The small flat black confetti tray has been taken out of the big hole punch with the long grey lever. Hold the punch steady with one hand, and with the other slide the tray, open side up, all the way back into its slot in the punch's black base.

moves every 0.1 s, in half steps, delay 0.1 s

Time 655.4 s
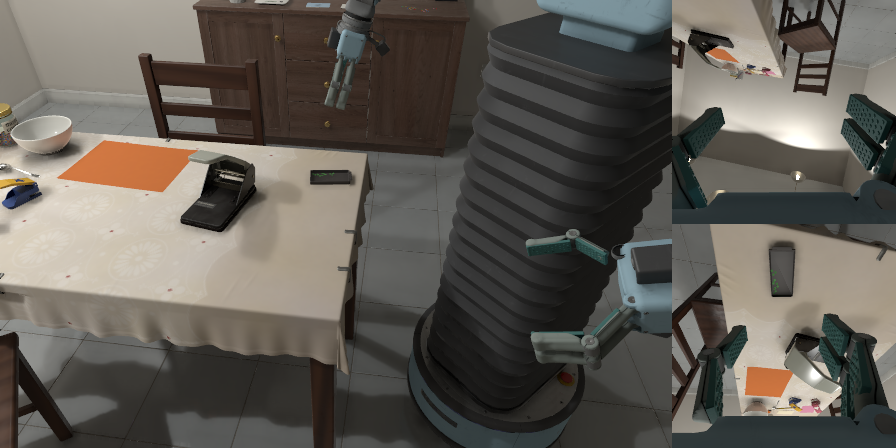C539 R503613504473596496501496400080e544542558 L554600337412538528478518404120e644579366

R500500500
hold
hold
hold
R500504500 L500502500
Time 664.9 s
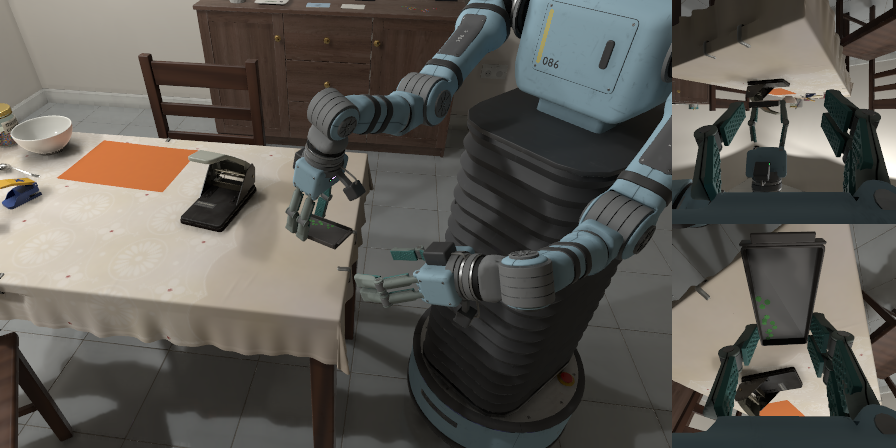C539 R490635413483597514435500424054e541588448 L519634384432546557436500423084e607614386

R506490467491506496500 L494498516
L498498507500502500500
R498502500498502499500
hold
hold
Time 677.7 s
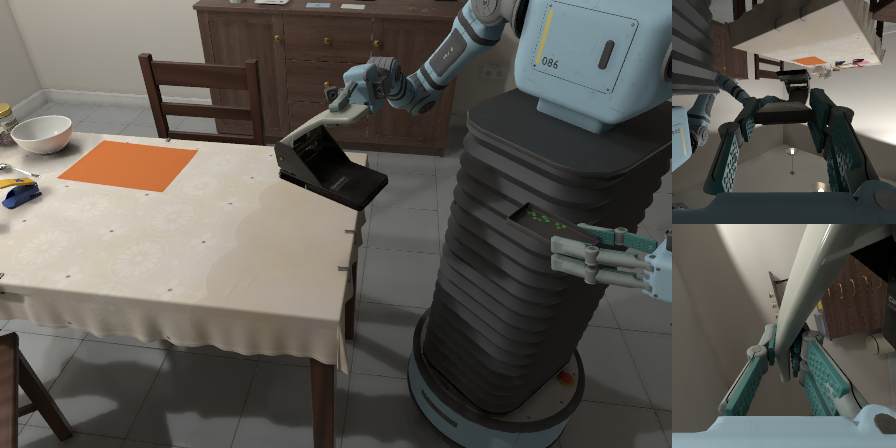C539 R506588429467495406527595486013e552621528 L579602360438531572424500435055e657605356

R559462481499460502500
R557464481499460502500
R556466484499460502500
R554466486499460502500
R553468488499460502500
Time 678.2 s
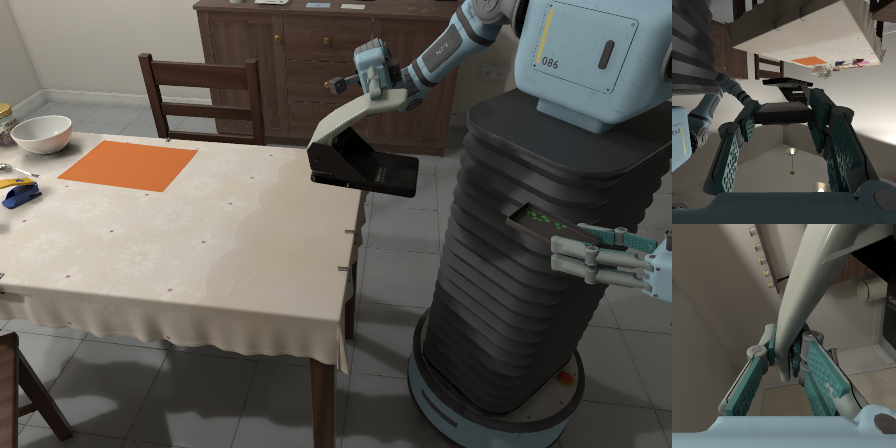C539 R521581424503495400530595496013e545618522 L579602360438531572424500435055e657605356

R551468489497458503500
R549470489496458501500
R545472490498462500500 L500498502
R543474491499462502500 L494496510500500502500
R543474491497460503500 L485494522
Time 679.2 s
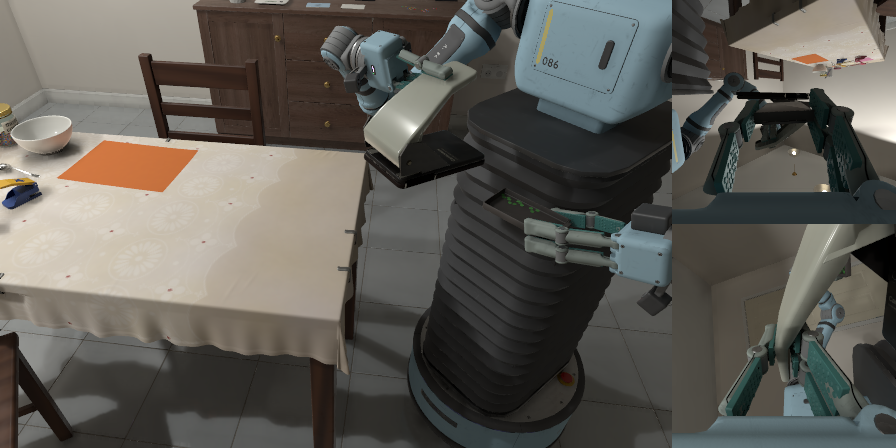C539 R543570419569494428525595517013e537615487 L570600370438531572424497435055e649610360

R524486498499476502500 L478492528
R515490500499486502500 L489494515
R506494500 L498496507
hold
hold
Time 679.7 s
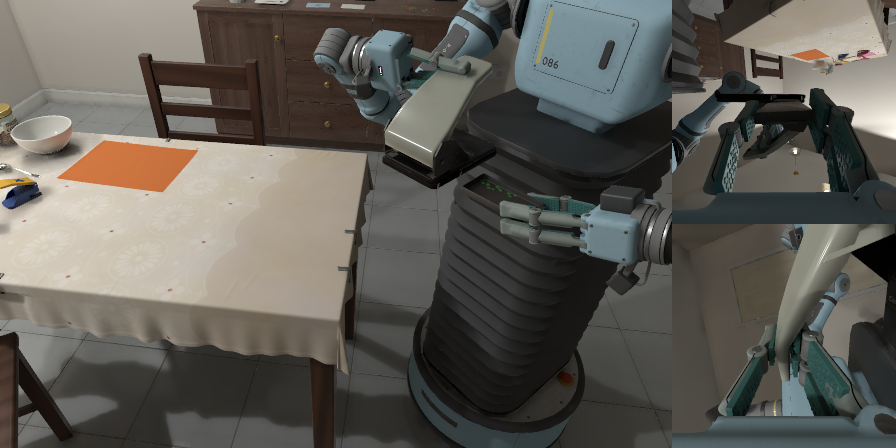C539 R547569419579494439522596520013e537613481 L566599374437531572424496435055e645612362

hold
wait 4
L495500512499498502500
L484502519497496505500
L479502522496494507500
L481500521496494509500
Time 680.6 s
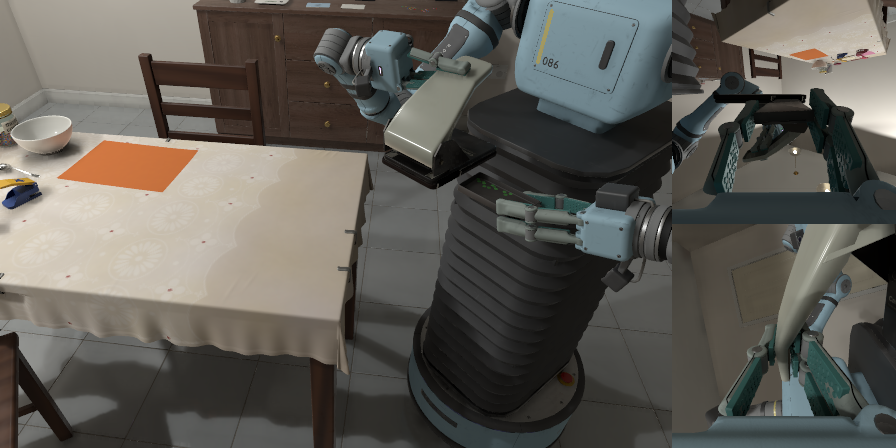C539 R547569419579494439522596520013e537613481 L564600376436530570425494434055e645614363

L489498515
hold
hold
L502500500
hold
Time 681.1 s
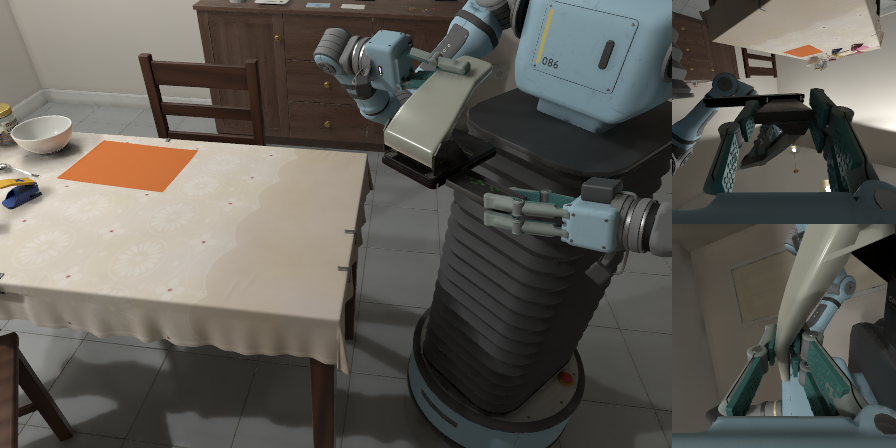C539 R547569419579494439522596520013e537613481 L561600379433529568427490432055e644616366

L499504502
L497506505
L497508505
L497506505
L497504505
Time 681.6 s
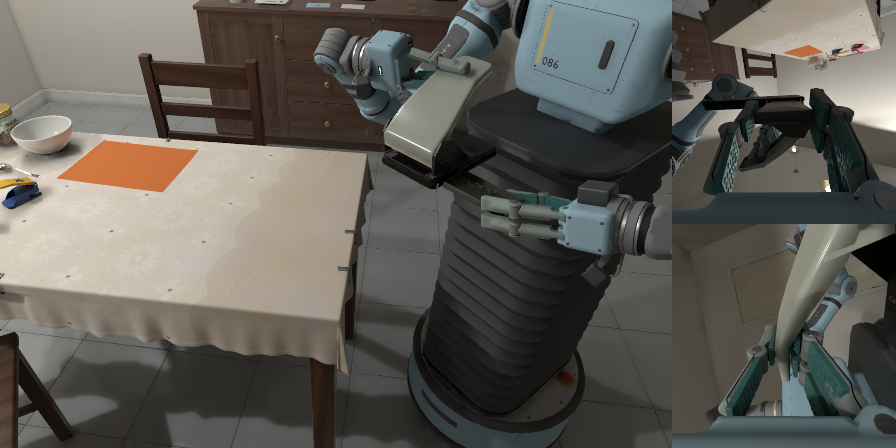C539 R547569419579494439522596520013e537613481 L560601379433529568427490432055e643617367

L500500506
L498500507
L498498507
L496498507
L496498507
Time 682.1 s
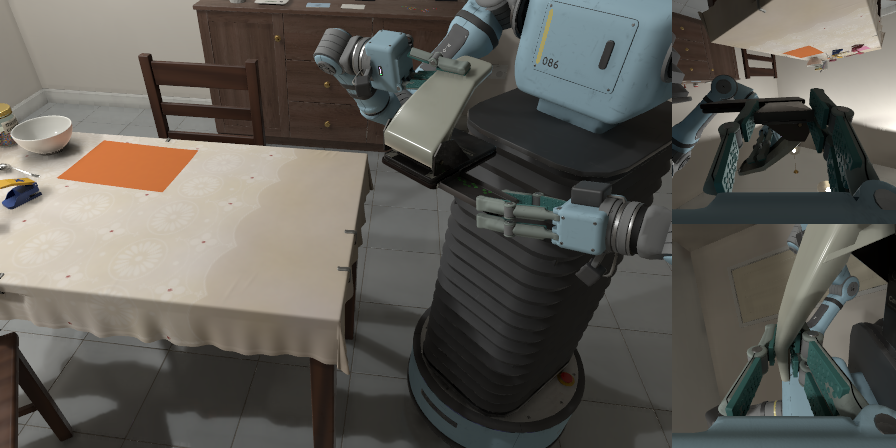C539 R547569419579494439522596520013e537613481 L559602381433529568427490432055e641618368

L494498510
L494498510
L496498507
hold
hold
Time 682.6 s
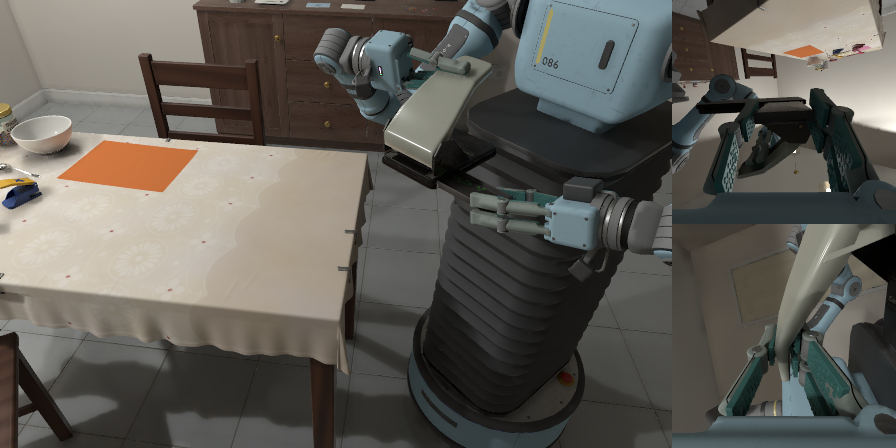C539 R547569419579494439522596520013e537613481 L558602383433529568427490432055e639618369

L494500510
L487500520
L478498528
L475498531
L474498529
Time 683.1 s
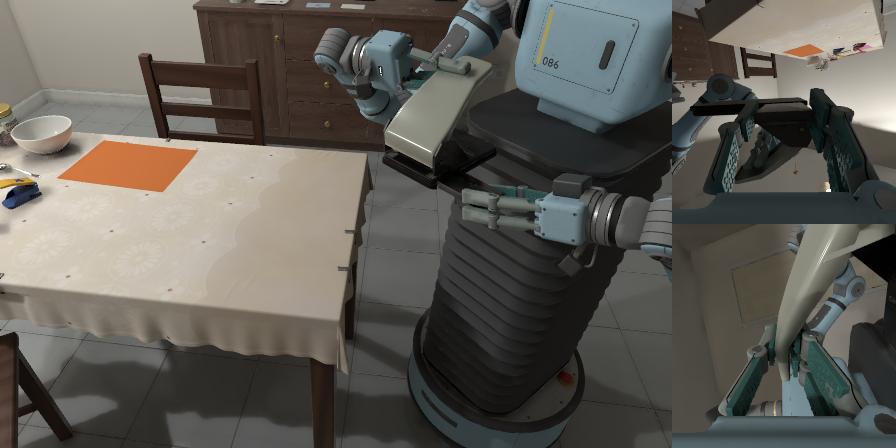C539 R547569419579494439522596520013e537613481 L554602387433529568427490432055e633620374

L480498526
L486498518
L492498510500498500515
hold
hold
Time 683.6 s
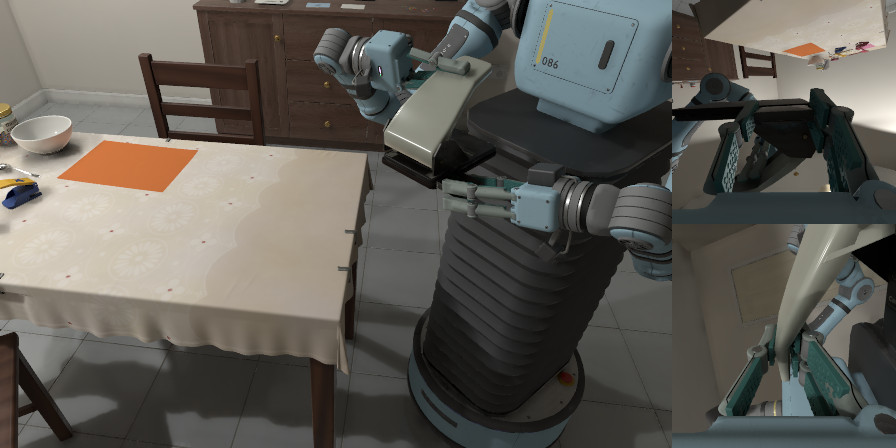C539 R547569419579494439522596520013e537613481 L549602391432529568427490432063e629622378

L502498501
L504498501
L514498490
L527500475
L540500461
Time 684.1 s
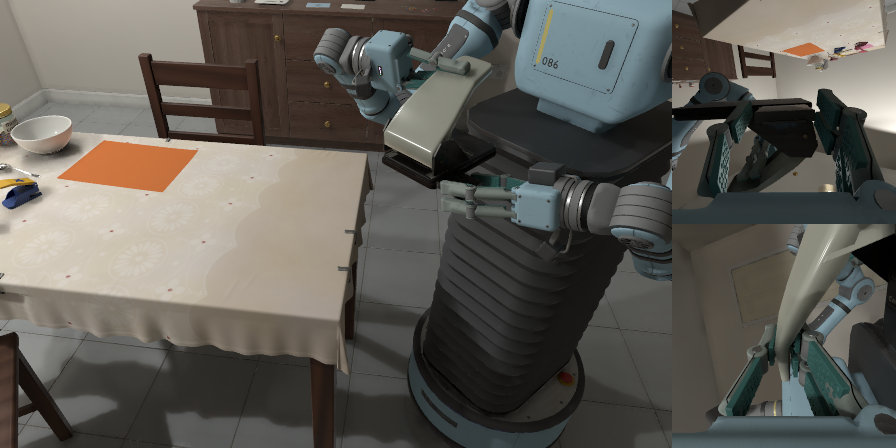C539 R547569419579494439522596520013e537613481 L551601390432529568428490432070e632621375

L543502458500500500460
L535504476500500500460
L523508500500502500460
L512506514500502500460
L505504513
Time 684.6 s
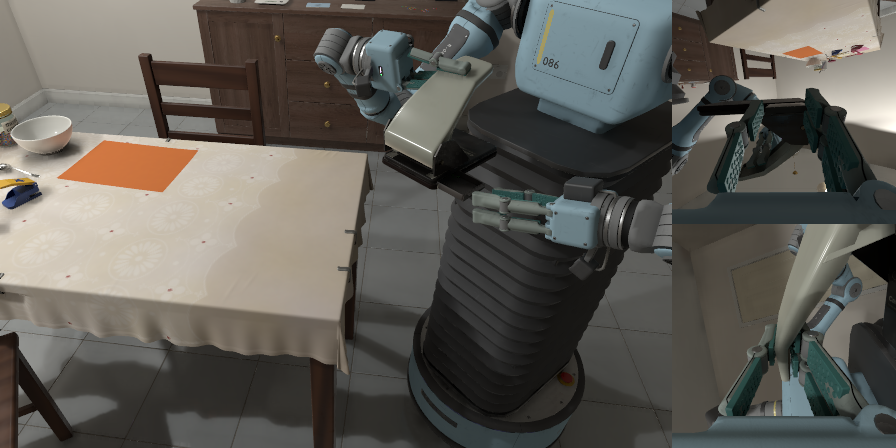C539 R547569419579495439522596520013e537613481 L559603384433529568427490432025e641619370

L498502515
L490500517
L483498521
L479498524
L480498526
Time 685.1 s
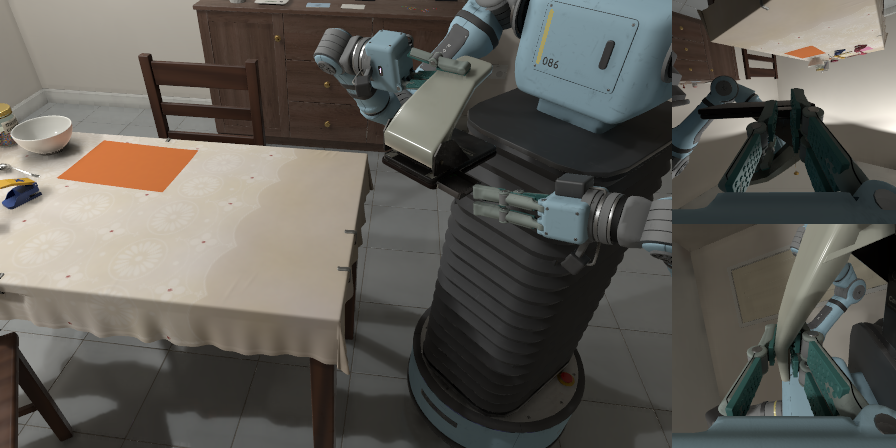C539 R547569419579495439522596520013e537613481 L556603388433529568427490432015e636622375

L483498523
L491498515
hold
L502498501
hold
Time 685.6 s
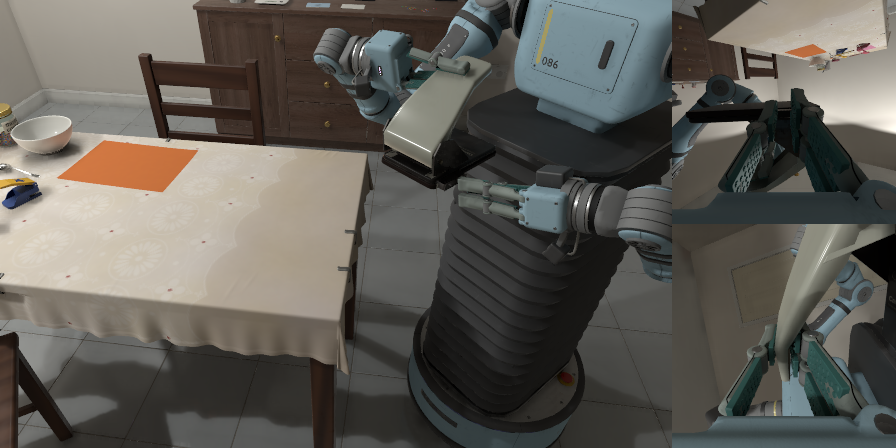C539 R547569419579494439522596520013e537613481 L553603392433529568427490432015e633623377

hold
hold
L500500502
L499500504
L496498507
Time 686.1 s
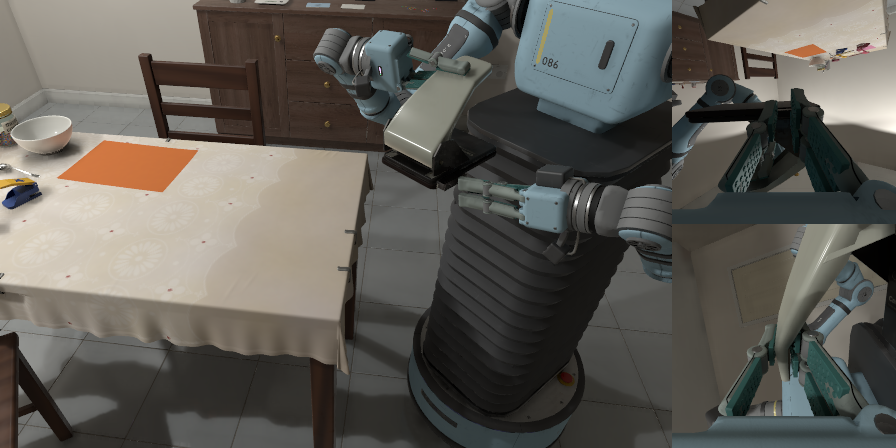C539 R547569419579494439522595520013e537613481 L553603392433529568427490432015e633623378

L496498507
L496498507
L496500507
L494498510
L494498510
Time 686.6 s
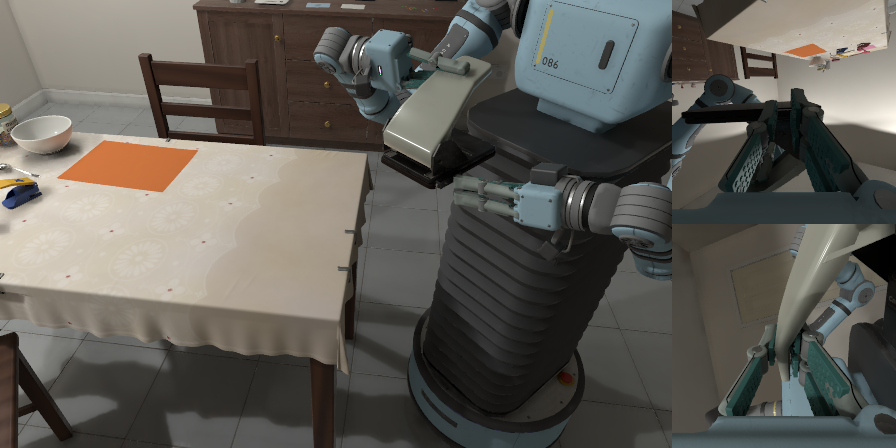C539 R547569419579495438522596520013e537613481 L551603394433529568427490432014e630623380

L494498510
L496498507
L494498510
L494498510
R502494501500500500500 L504498499
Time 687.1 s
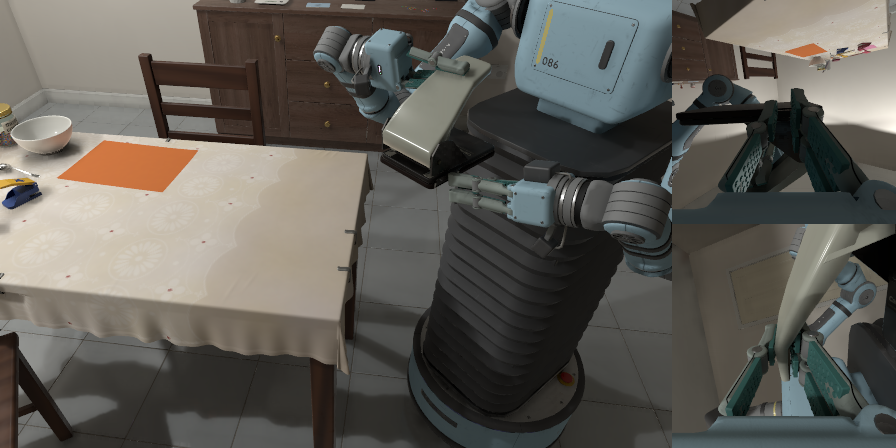C539 R546569419578496438521595521013e536612482 L550603395433529568427491432015e628624382

hold
hold
L502500501
R502496501
hold
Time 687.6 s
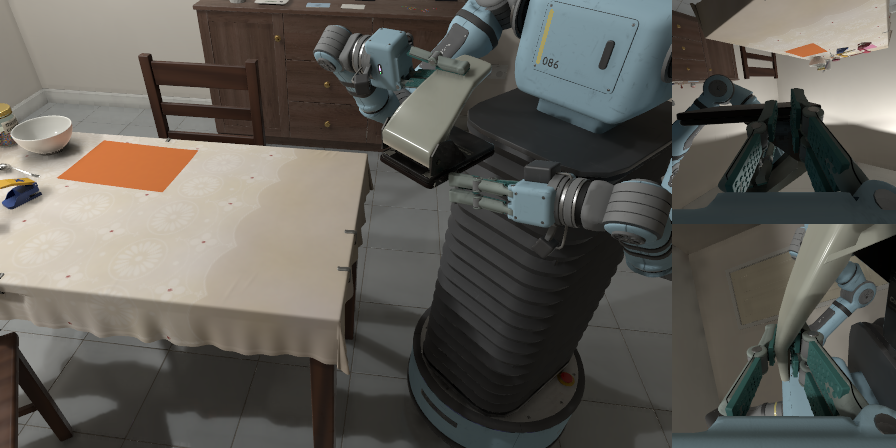C539 R546569419578496438522595521013e536612481 L550603395433529568427490432015e629624381

hold
L500498502
L499498504
L498498507500498500500
L496498507
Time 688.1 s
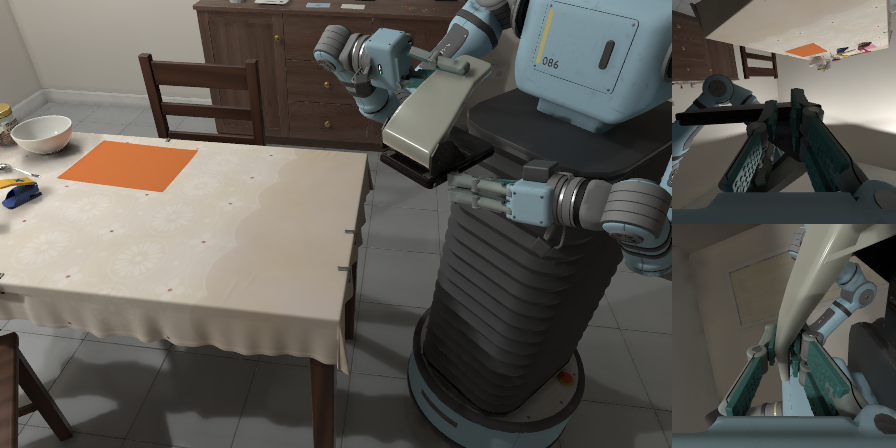C539 R546569419578496438521595522013e536612481 L550603396432529568428491432015e628624382

L494498510
L494498510
L494498510
L494498510
R502494501500500500500 L504498499
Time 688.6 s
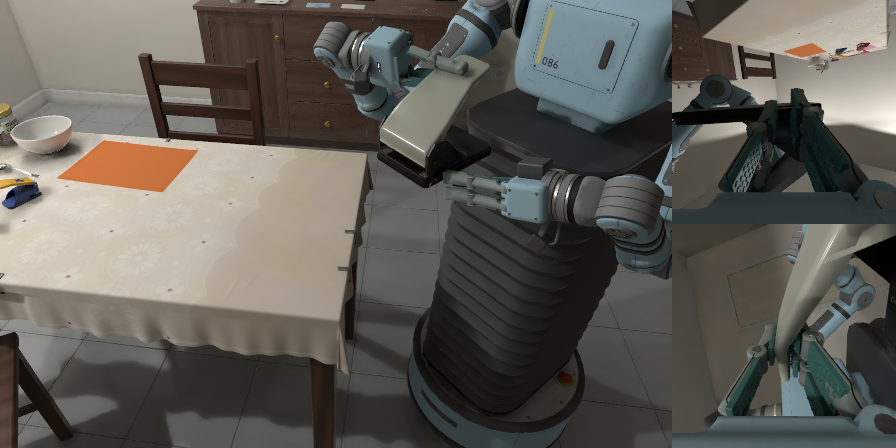C539 R546569419578499437520595523013e536612482 L548603397432529567428491431014e626624384

hold
L506500499
hold
R502496501
hold
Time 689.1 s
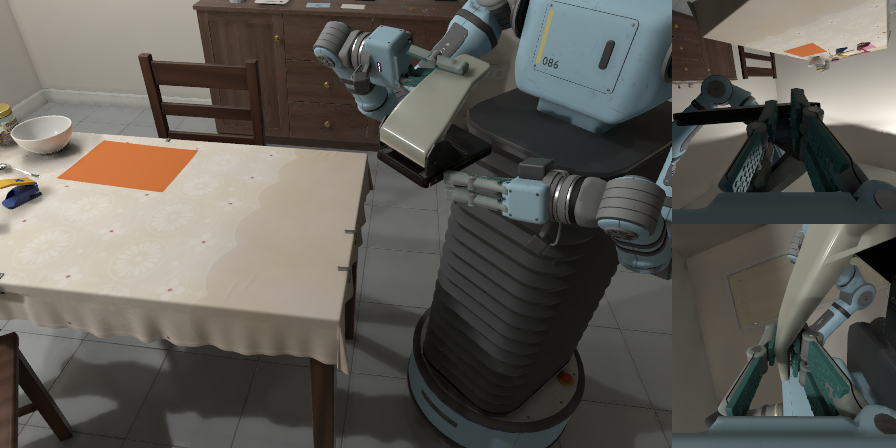C539 R546569419578498437521595523013e536612482 L549603396432529567428491431015e627624383

hold
L500498502
L499498504
L498498507499502502500
L496498509
L494498510
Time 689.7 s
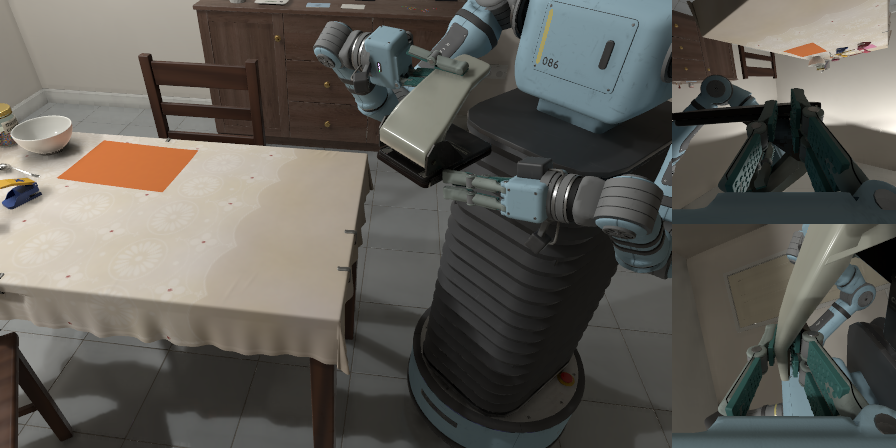C539 R546569419578499437521595523013e536612482 L548603397432529568427490432015e626624384

L494500510
L494498510
L494498510
L492496510
L493498512
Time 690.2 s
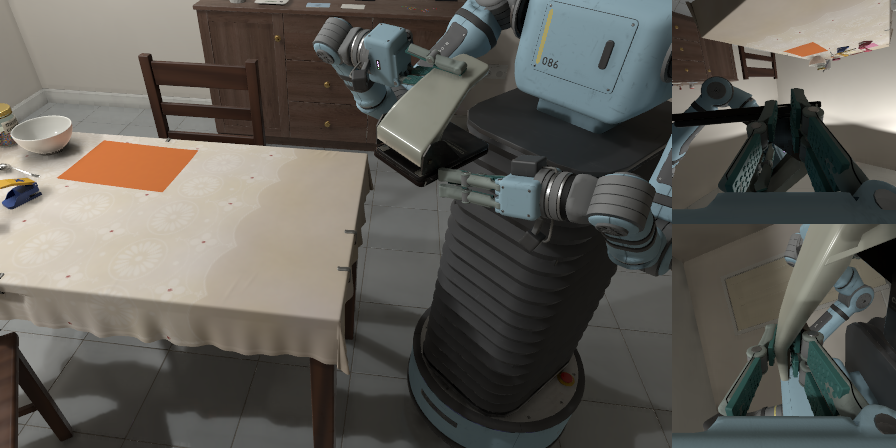C539 R546569420577501436520595525013e535611483 L547603399432529568427489432015e624624386

L493496512
R502496501500500500500 L504498499
L507496496
hold
hold
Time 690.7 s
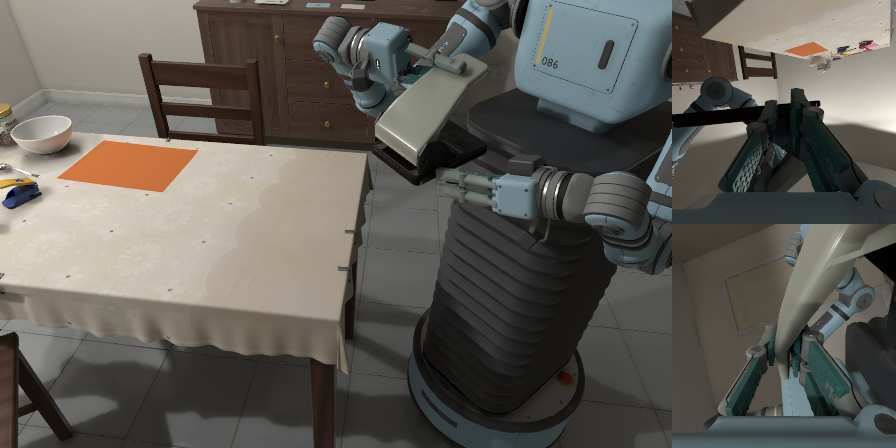C539 R546569420577501436520595525013e535611483 L546603399433529568427489432015e624624386

hold
hold
hold
L519496485500500500540
L538492463500500500540
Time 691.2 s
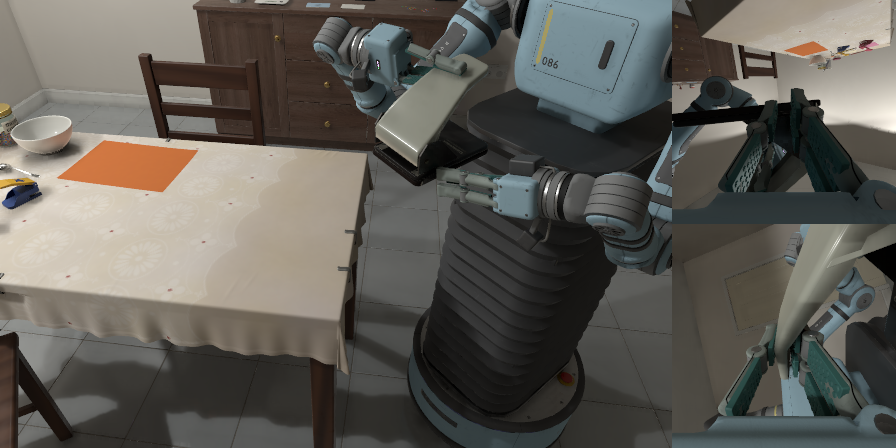C539 R546569420577501436520595525013e535611483 L546603399433529568427490432015e625624384

L559490441502498500540
L567490431502498500540
L563492438500500500540
L550494452500500500540
L527496475502500500522
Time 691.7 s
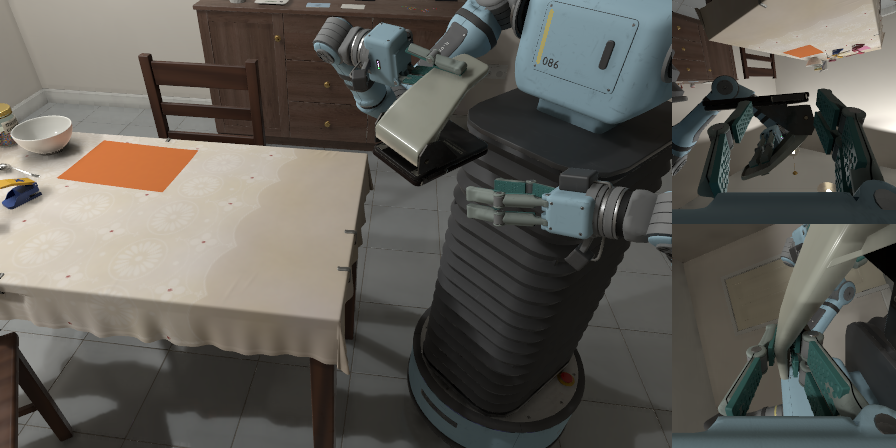C539 R546569420577501436520595525013e535611483 L559601385432529567428490431078e641619370

hold
hold
hold
R493498504498510500500 L514500490498500500520
R482504509498520500500 L525500477
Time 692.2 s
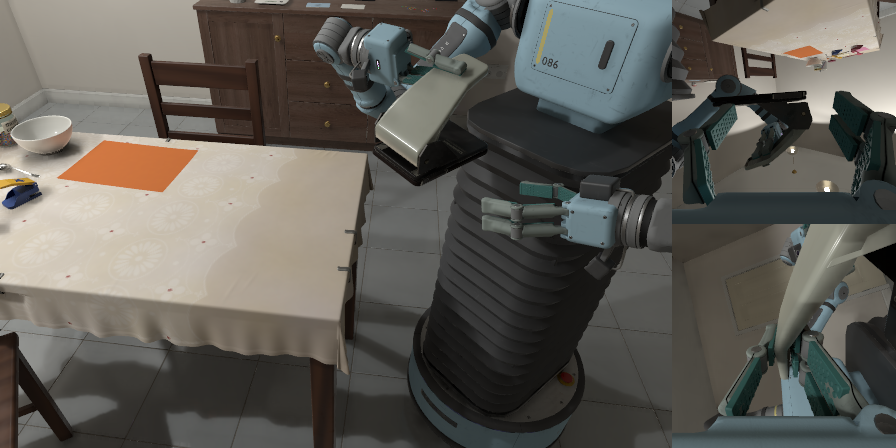C539 R545569420577501436520595525013e535612484 L562601382432529567428491431102e647617366

R471510514498528500500 L538500463
R463514518498534500500 L543500460
R459518517498536500500 L540500463
R457520517498538499500 L532500471
R455520516498538499500 L518500483
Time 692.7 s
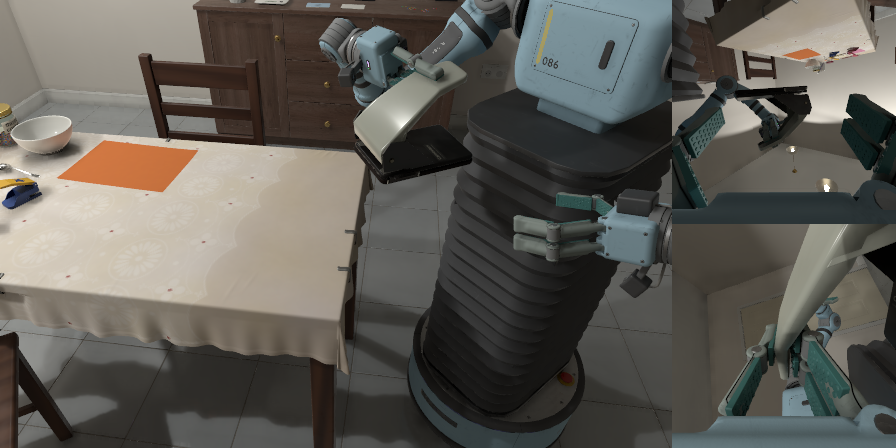C539 R537573423557500418525595518013e535615500 L571601373432529567428490431120e657611361

R455520516498538499500
R455522516498538500500
R455522516498538500500
R453522516498538500500
R453522516498538499500
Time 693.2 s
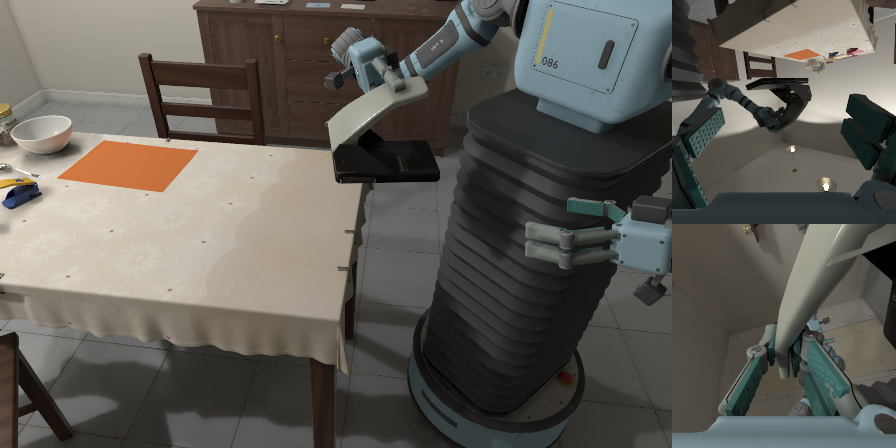C539 R523580427522498402530595504013e541614525 L573601371432529567428490431120e659609360

R452522514498538499500
R450522515498538500500
R451522517498540500500
R451522519498540500500
R451522519498540500500
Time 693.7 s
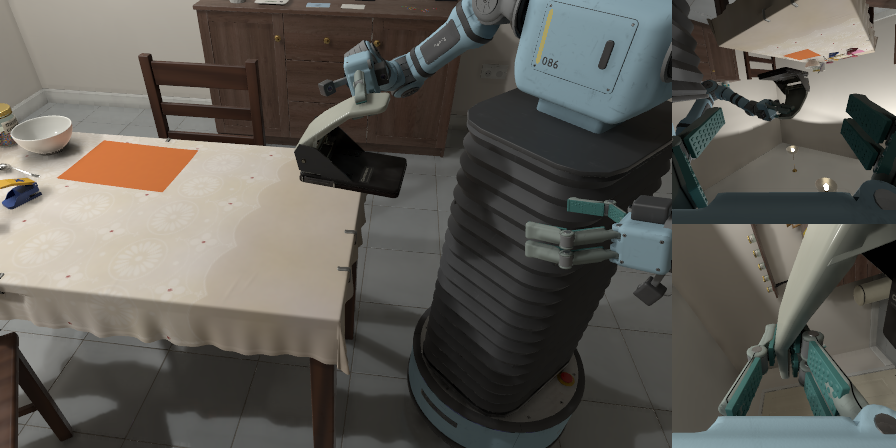C539 R510587431486496401530595492013e548614535 L573601371432529567428490431120e659609360

R449522519498538500500
R450524521496538501500
R448524522496540501500
R448524522496540501500
R444524525496540501500
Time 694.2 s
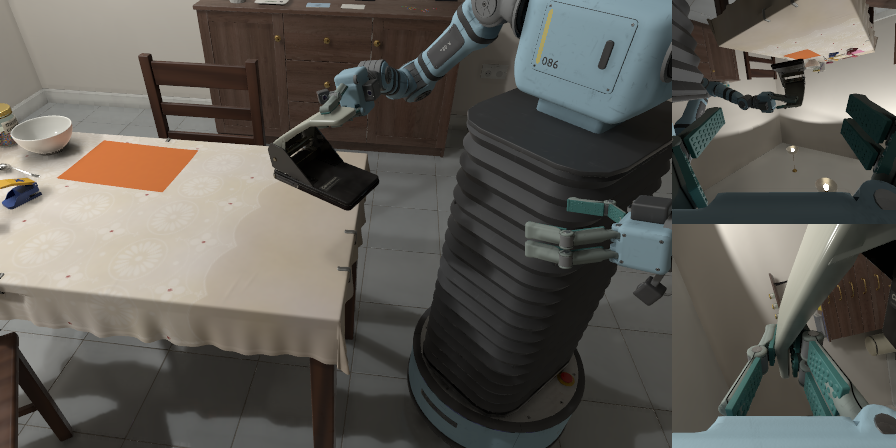C539 R498594436457494410525595482013e554618535 L573601371432529567428490431120e659609360

R443526527496540501500
R443526527498540500500
R443524529498540500500
R440524532497542503500
R436526533497542503500
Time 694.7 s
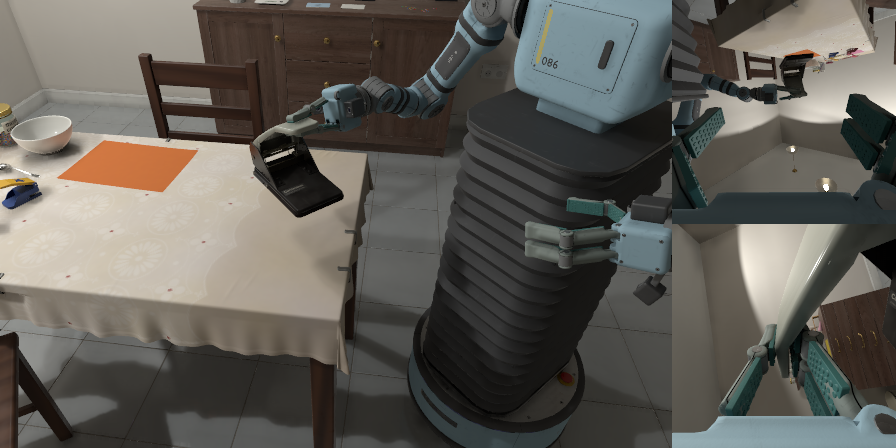C539 R481602444427492433515595473013e562627524 L573601371432529567428490431120e659609360

R437528535499542502500
R433528538498544500500
R432528542498544500500
R432526542499542502500
R431528545500542502500
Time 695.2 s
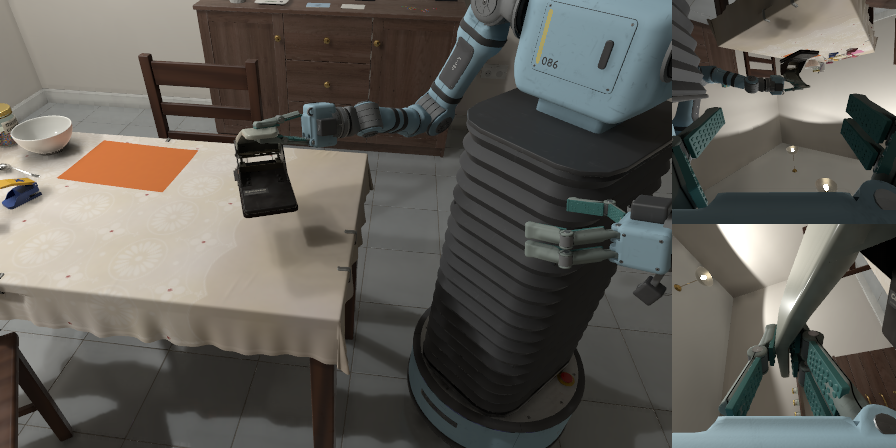C539 R464611453408489463502595467013e562630511 L573601371432530567428490431120e659609360

R426530550500542500500
R424528550500542500500
R420528551500542500500
R422528551500542500500
R431526547500536500500
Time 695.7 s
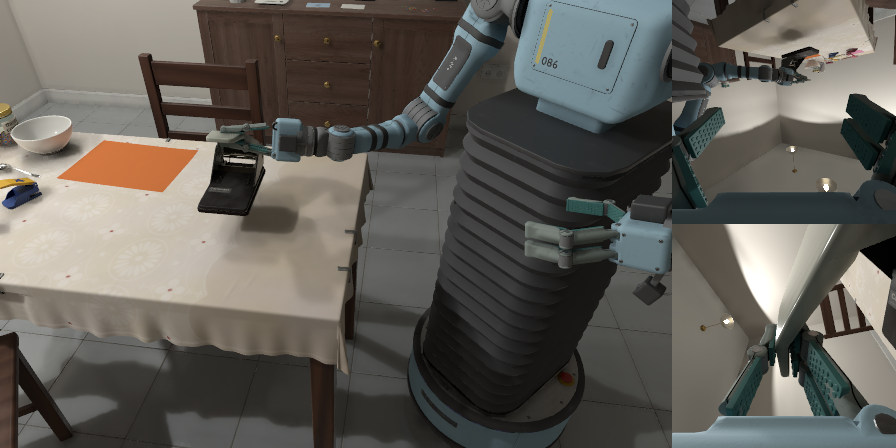C539 R443620466401486496488594469013e550626498 L573601371432530567428490431120e660609360

R445526537500530500500
R465528524500520500500
R486532510
R496530501
R502520500
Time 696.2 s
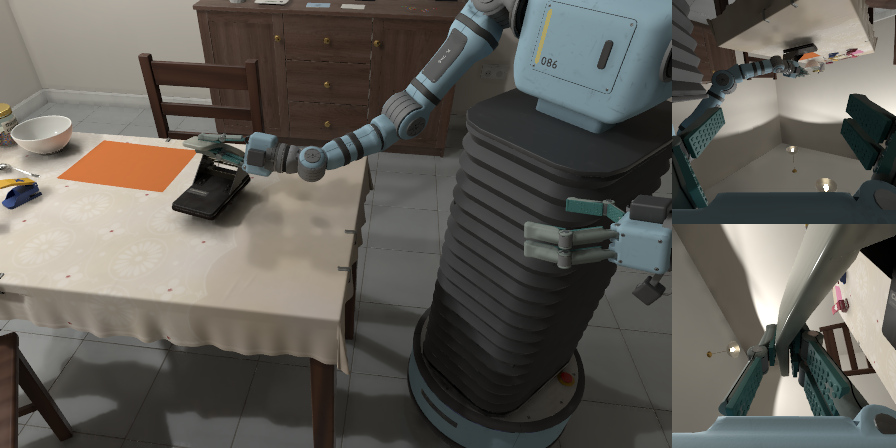C539 R433629473402486513482594471012e542619490 L572601371432530567428491431120e659609360

R502512500
R502508500
R502506500
R504504499
R504500499
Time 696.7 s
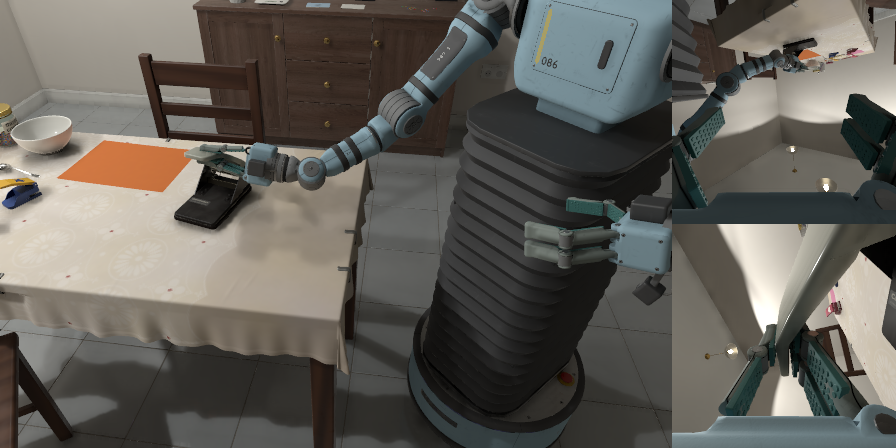C539 R432634472402486514483594471012e539616486 L573601371432530567428490431120e659609360

hold
hold
hold
hold
hold
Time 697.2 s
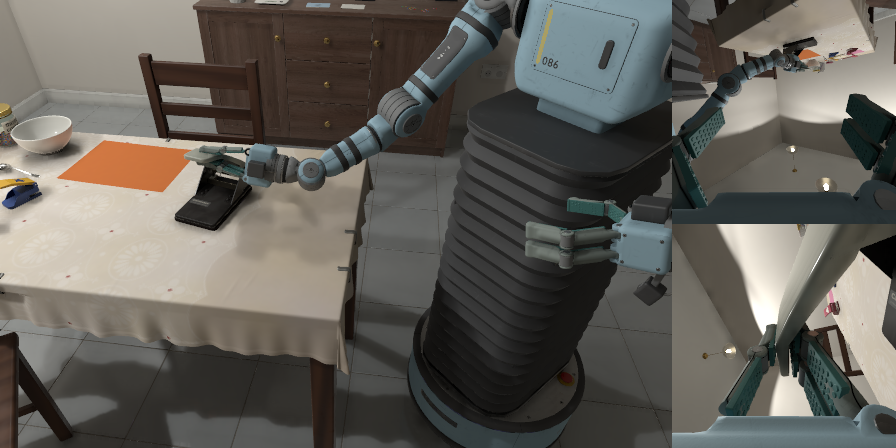C539 R432634472402487514483594472012e539616486 L573601371432529567428490431120e659609360

R505502503499502502540
R505502503499502502540
R504500501499500502540
R502500500500500500530
R500500500500500500500
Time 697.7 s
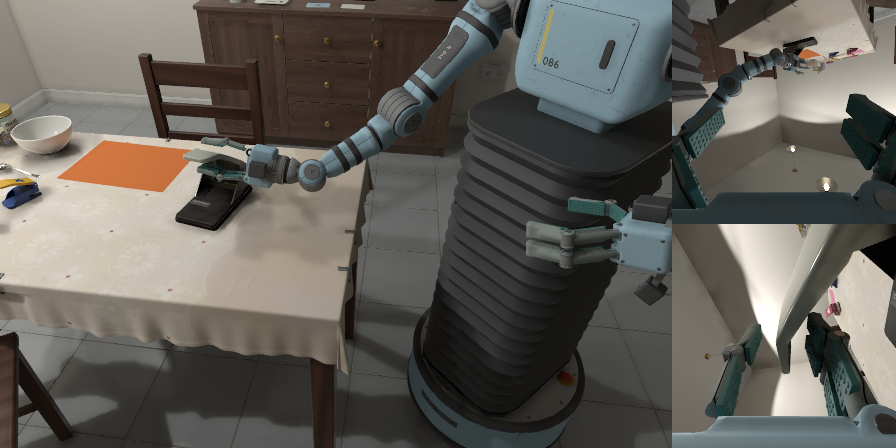C539 R433635472402486514482594471060e538616486 L573601371432529567428490431120e659609360

hold
R502500500
R518502497
R540506494
R566510491
